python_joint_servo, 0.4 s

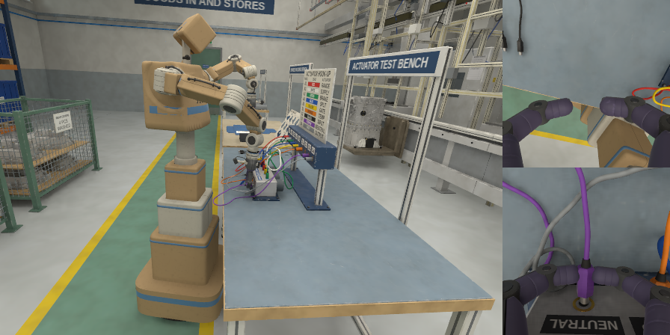R joints 83 12 -122 78 -59 4 57, 371 -182 38, -10 -2 -99, -20 98 0, 9, tips 0 -13 129, 0 12 129. L joints 133 54 -132 127 -72 16 -83, 310 357 266, 0 0 -100, 50 -87 0, 24, tips 0 21 129, 0 -20 131. Torso joints 595. Base. Camera 500 -1414 550, -9 94 -32, 99 11 5
right.servo_j([1.451, 0.205, -2.138, 1.368, -1.024, 0.071, 0.991])
right.gripper.move(0.009)
right.move_thumb(0.000, -0.013, 0.129)
right.move_index(0.000, 0.012, 0.129)
left.servo_j([2.324, 0.943, -2.297, 2.215, -1.252, 0.274, -1.455])
left.gripper.move(0.024)
left.move_thumb(0.000, 0.021, 0.129)
left.move_index(0.000, -0.020, 0.131)
torso.move(0.595)
base.move(0.000, 0.000, 0.000)

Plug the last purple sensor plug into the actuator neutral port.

right.servo_j([1.451, 0.189, -2.139, 1.326, -1.025, 0.093, 0.972])
right.gripper.move(0.000)
right.move_thumb(0.000, 0.001, 0.120)
right.move_index(0.000, -0.008, 0.117)
left.servo_j([2.323, 0.942, -2.297, 2.212, -1.251, 0.275, -1.457])
left.move_thumb(0.000, 0.021, 0.130)
